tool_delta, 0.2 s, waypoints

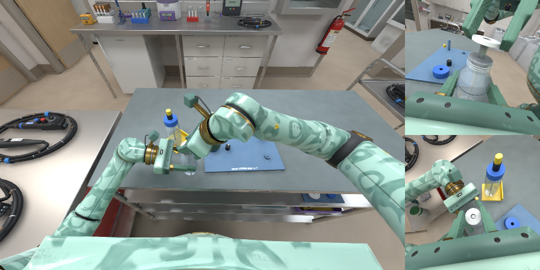R -49 360 245, -56 79 26, 43 0 90, 34. L -33 454 243, 98 21 -2, -2 0 -100, 57. Camera 532, 0 79 61, 100 0 0

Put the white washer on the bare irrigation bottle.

R488501516500500501466 L498500500500500500490
